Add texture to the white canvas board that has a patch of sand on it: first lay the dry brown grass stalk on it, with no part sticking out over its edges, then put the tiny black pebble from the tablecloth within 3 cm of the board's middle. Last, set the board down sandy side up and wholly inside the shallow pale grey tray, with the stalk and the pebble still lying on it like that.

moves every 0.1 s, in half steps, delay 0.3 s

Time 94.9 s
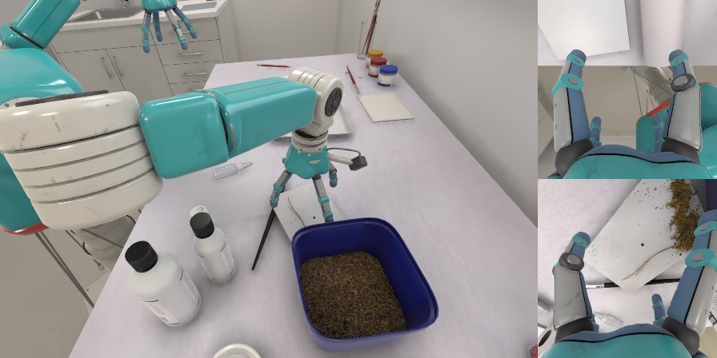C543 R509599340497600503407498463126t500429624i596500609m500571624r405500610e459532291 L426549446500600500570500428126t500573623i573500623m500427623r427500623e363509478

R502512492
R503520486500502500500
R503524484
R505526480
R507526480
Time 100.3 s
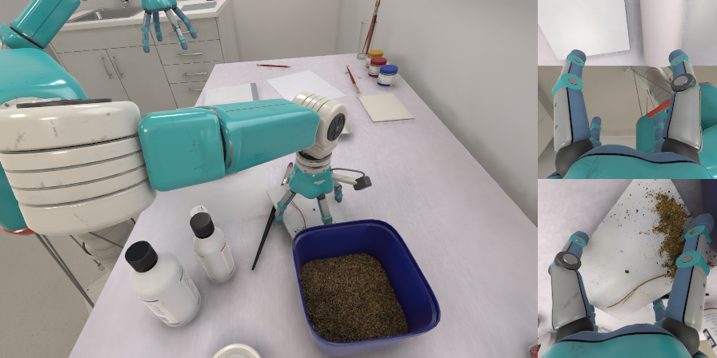C543 R511605336500600502407501463124t500431623i592500612m500568623r411500614e458532289 L426549446500600500570500428126t500573623i573500623m500427623r427500623e363509478

R495488514500492500500
R497490510500496500500
R496492506500498500500
hold
hold
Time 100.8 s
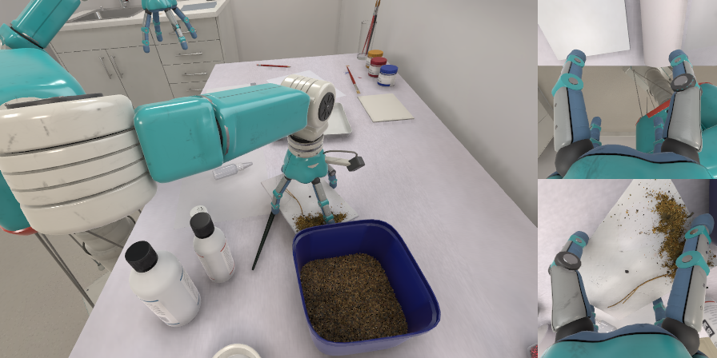C543 R509601340502600501410502457124t500431623i592500612m500568623r411500614e458532290 L426549446500600500569500428126t500573623i573500623m500427623r427500623e363509478

hold
R501496510500494500500
R503496526500490500500
R504496542500484498500
R505496554500478498500
R506496562500476500500
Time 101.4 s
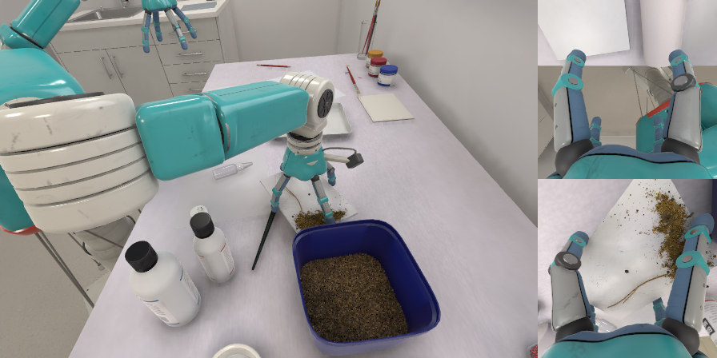C543 R509601342502600501411502454124t500431623i592500612m500568623r411500614e460532291 L426549446500600500569500428126t500573623i573500623m500427623r427500623e363509478

R508496566500474500500
R508496568500474500500
R508496568502474500500
R508496568502474500500
R508496568500474498500
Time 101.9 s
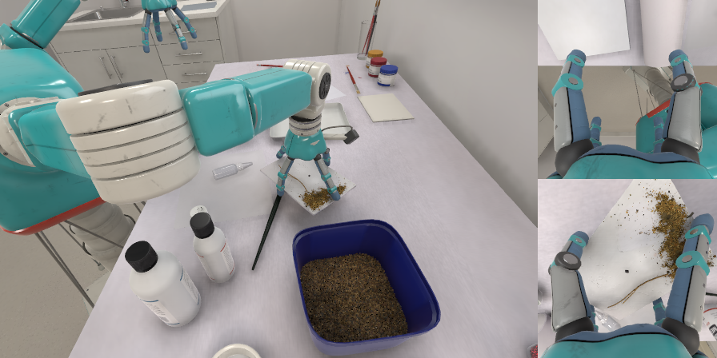C543 R511601358502600502423502436124t500431623i592500612m500568623r411500614e468534302 L426549446500600500570500428126t500573623i573500623m500427623r427500623e363509478

R508496568500474498500e525500557
R506496568500472498500e523502557
R506494568500472500500t500504501m500493502r503500502
R508496566500474500500
R508496566502474498500
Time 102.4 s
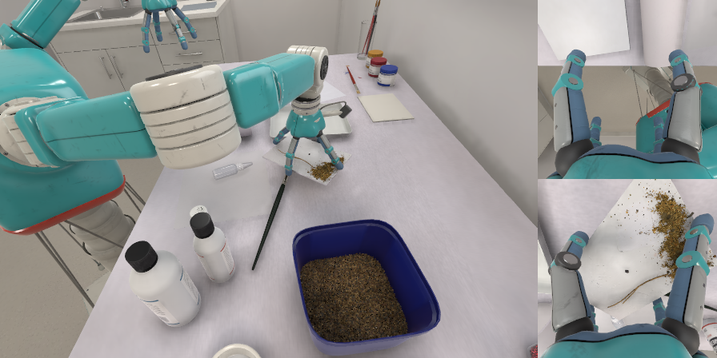C543 R514601376502600502441503419124t500431623i592500612m500568623r411500614e476536317 L426549446500600500570500428126t500573623i573500623m500427623r427500623e363509478

R508494568502474498500
R508494568500474500500
R508496568500474500500
R506496568500474498500
R508496568502472498500
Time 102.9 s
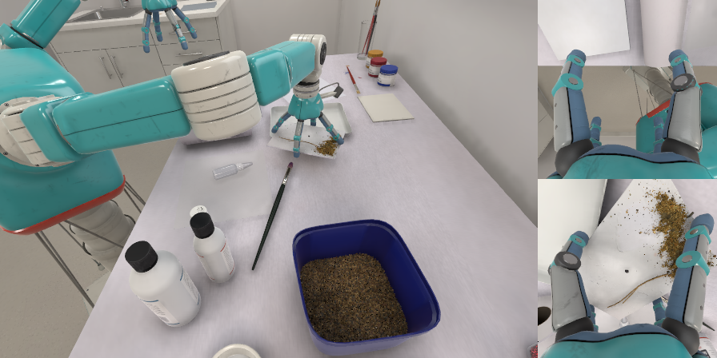C543 R516600395501600503463503407124t500431623i592500612m500568623r411500614e480539333 L426549446500600500570500428126t500573623i573500623m500427623r427500623e363509478

R508496566502470498500
R508496564500472500500
R506500562500478500500
R505504560500486498500
R505508552500492498500
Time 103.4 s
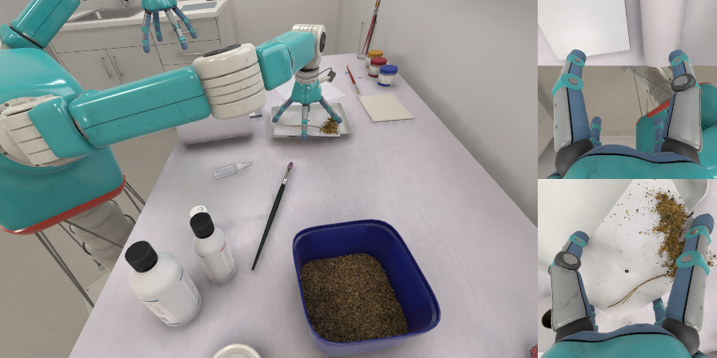C543 R518600411501600503485503401124t500431623i592500612m500568623r411500614e480541348 L426549446500600500569500428126t500573623i573500623m500427623r427500623e363509478

R502510542
R502510530
R501506520
R499502510
hold
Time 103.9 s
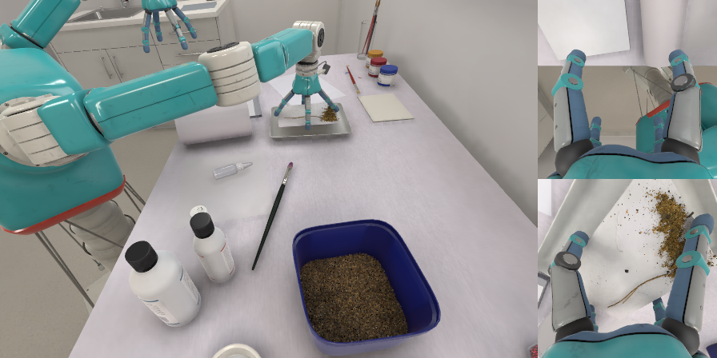C543 R519603426500600503498503400123t500431623i592500612m500568623r411500614e477545366 L426549446500600500569500428126t500573623i573500623m500427623r427500623e363509478

hold
hold
R500496500500498500500
hold
R498500500
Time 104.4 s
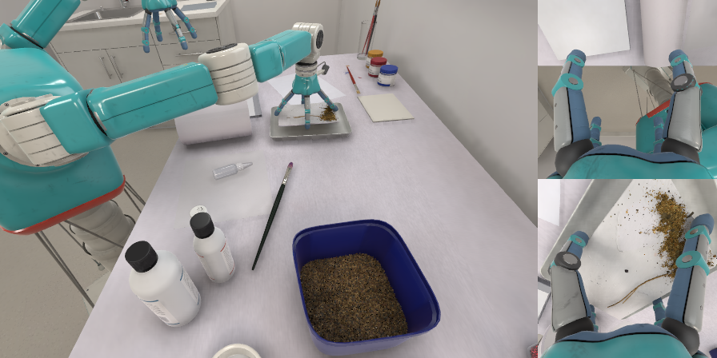C543 R520604429500600503498503400123t500431623i592500612m500568623r411500614e476547370 L426549446500600500569500428126t500573623i573500623m500427623r427500623e363509478

R500504500500500502500
R502508500498500504500
R502510502498500506500
R500510502498500504500
R500508500498500504500
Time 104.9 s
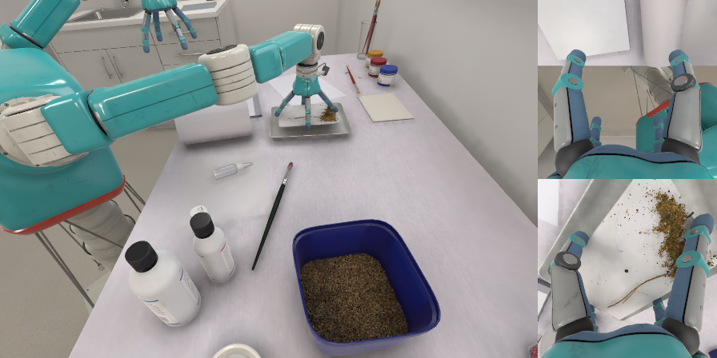C543 R520606429499600502498502400123t500431623i592500612m500568623r411500614e475548372 L426549446500600500570500428126t500573623i573500623m500427623r427500623e363509478

R500506500
R498504500
hold
R500498498500500500500
hold
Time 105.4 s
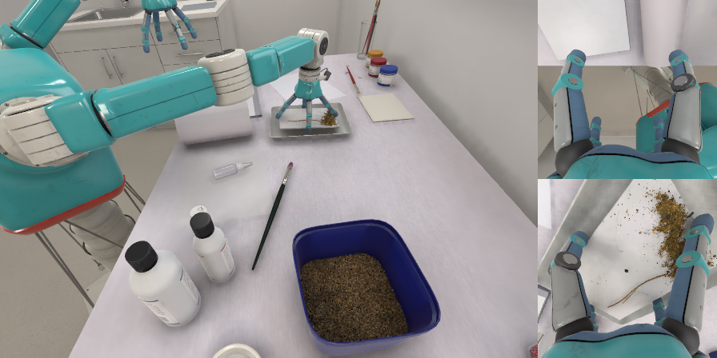C543 R520609430495600501498501400123t500431623i592500612m500568623r411500614e473551377 L426549446500600500570500428126t500573623i573500623m500427623r427500623e363509478

hold
hold
hold
R498498498
R498500498
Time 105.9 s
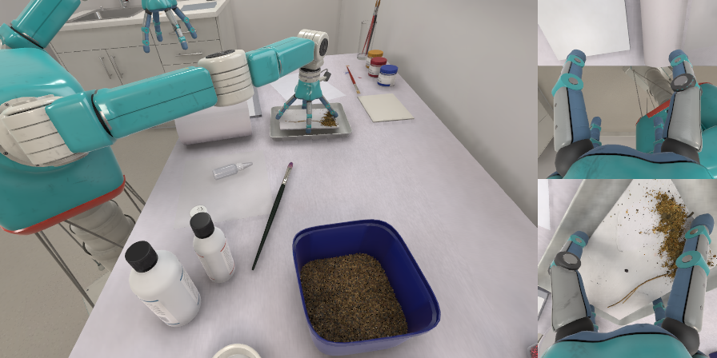C543 R520609430495600501498501400123t500431623i592500612m500568623r411500614e473551377 L426549446500600500570500428126t500573623i573500623m500427623r427500623e363509478

R500502498
R500500500
R498500500
R498500500
R498502498
hold
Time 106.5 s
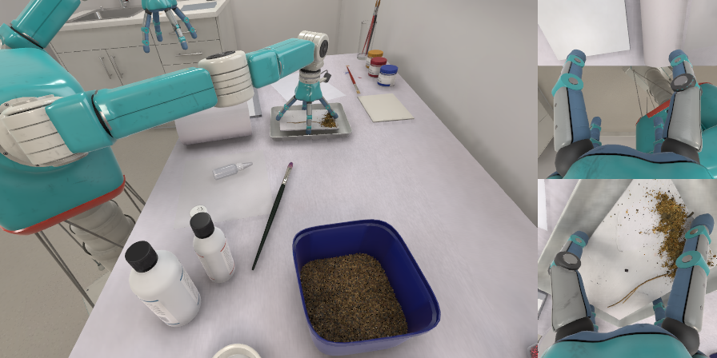C543 R520610430495600501498501400123t500431623i592500612m500568623r411500614e473552377 L426549446500600500570500428126t500573623i573500623m500427623r427500623e363509478

R500500498
R498496498
R498496500
hold
hold
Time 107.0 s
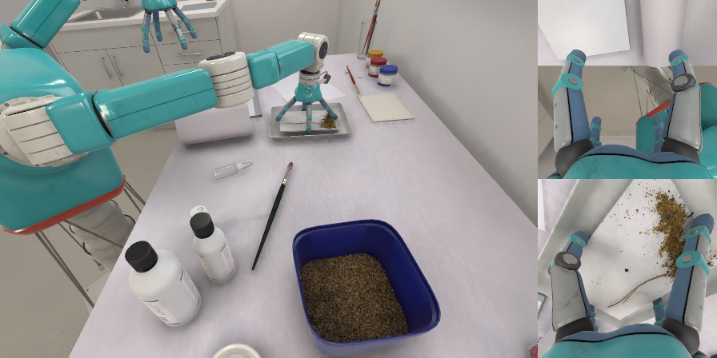C543 R520611430495600501498500400124t500431623i592500612m500568623r411500614e473552377 L426549446500600500570500428126t500573623i573500623m500427623r427500623e363509478

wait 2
Rt500502501i501500500m500495502r502500501
Rt500501500m500499500r501500500
Rt500499500m500501500r499500500
Rt500498500m500503500r499500500
Rt500497500m500504500
Rr501500501
Rr501500500
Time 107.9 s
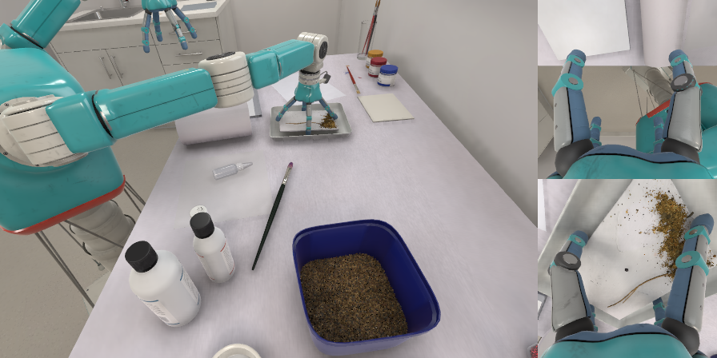C543 R520611430495600501498501400126t500430623i592500613m500569623r410500614e473552377 L426549446500600500570500428126t500573623i573500623m500427623r427500623e363509478

Rr500500499
hold
Rr500500499
hold
Rr500500501
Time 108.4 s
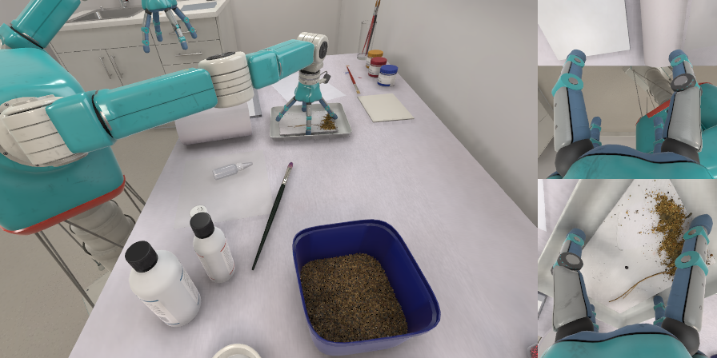C543 R520611430495600501498501400126t500427623i591500613m500573623r411500614e473552377 L426549446500600500570500428126t500573623i573500623m500427623r427500623e363509478

hold
R500496498
R500490498
R498484498r500500499
R496478498i503500497r497500497
R496472496500498500500i504500497r495500496
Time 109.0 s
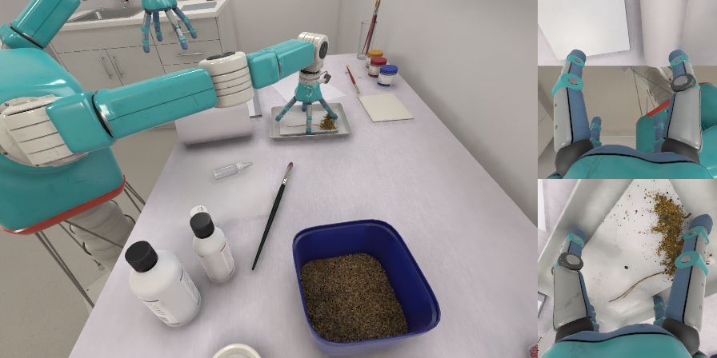C543 R520611430495600501498501400126t500427623i591500613m500573623r410500614e473552377 L426549446500600500570500428126t500573623i573500623m500427623r427500623e363509478

R493462488500492496500r494500495
R489456475500486494500t500507500i505500496m500494500r495500496
R484460457500482494500t500513500m500488500
R481472441500476496500t500512500m500488500
R480484429500470498500t500510500m500489500
